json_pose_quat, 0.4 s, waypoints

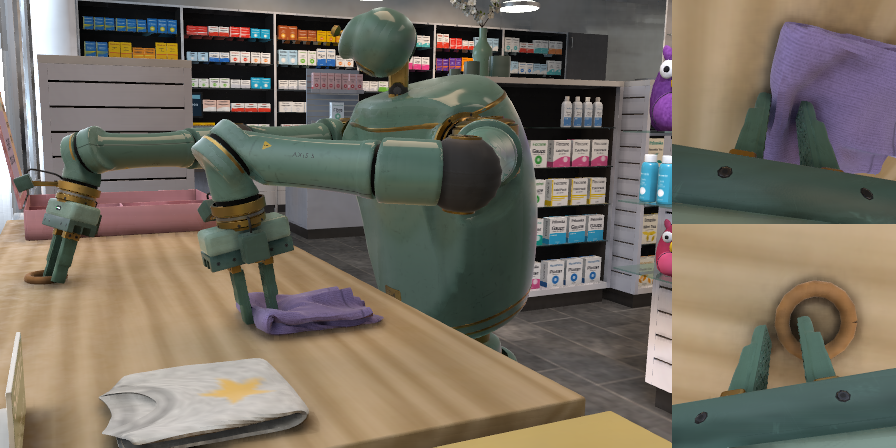R 778 -49 16, 31 11 -95, 31 -95 -1, 26. L 542 302 18, -18 0 -98, -98 0 18, 24. Base. Camera 816 1125 267, -42 -90 -15, -91 42 1
{"right": {"position": [0.778, -0.049, 0.016], "rotation": [0.029, -0.975, -0.152, -0.162], "gripper": 0.026}, "left": {"position": [0.542, 0.302, 0.018], "rotation": [0.066, 0.703, -0.705, -0.065], "gripper": 0.024}, "base": [0.000, 0.000, 0.000]}

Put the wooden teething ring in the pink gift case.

{"right": {"position": [0.778, -0.048, 0.015], "gripper": 0.000}, "left": {"position": [0.536, 0.302, 0.019], "rotation": [0.068, 0.703, -0.704, -0.069], "gripper": 0.013}}
